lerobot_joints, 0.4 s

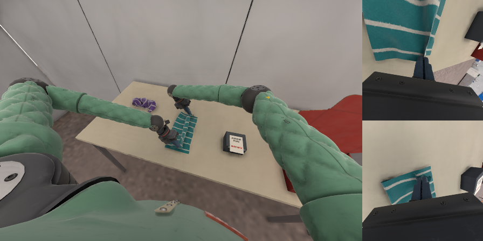R joints 79 -5 -107 65 76 -103 73, 784 163 51, 0 -57 -82, 0 -82 57, 1. L joints 76 63 -113 132 72 -36 68, 488 158 53, 0 -57 -82, 0 -82 57, 2. Torso joints 761. Base. Head 17 49. Camera 139 30 717, 62 19 -76, 30 -96 0
{"right_j1.pos": 79.2, "right_j2.pos": -5.1, "right_j3.pos": -107.5, "right_j4.pos": 64.7, "right_j5.pos": 76.1, "right_j6.pos": -103.4, "right_j7.pos": 72.6, "right_grip.pos": 1, "left_j1.pos": 75.6, "left_j2.pos": 63.0, "left_j3.pos": -113.0, "left_j4.pos": 131.6, "left_j5.pos": 72.4, "left_j6.pos": -35.6, "left_j7.pos": 67.6, "left_grip.pos": 2, "t1.pos": 761.0, "forward.pos": 0.0, "left.pos": 0.0, "turn_left.pos": 0.0, "pan.pos": 17.2, "tilt.pos": 48.7}

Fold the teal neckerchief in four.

{"right_j1.pos": 79.6, "right_j2.pos": -7.8, "right_j3.pos": -108.6, "right_j4.pos": 61.9, "right_j5.pos": 76.1, "right_j6.pos": -106.9, "right_j7.pos": 72.0, "right_grip.pos": 2, "left_j1.pos": 75.4, "left_j2.pos": 65.0, "left_j3.pos": -112.8, "left_j4.pos": 131.5, "left_j5.pos": 77.8, "left_j6.pos": -32.1, "left_j7.pos": 61.6, "left_grip.pos": 3, "t1.pos": 761.0, "forward.pos": 0.0, "left.pos": 0.0, "turn_left.pos": 0.0, "pan.pos": 17.0, "tilt.pos": 48.7}
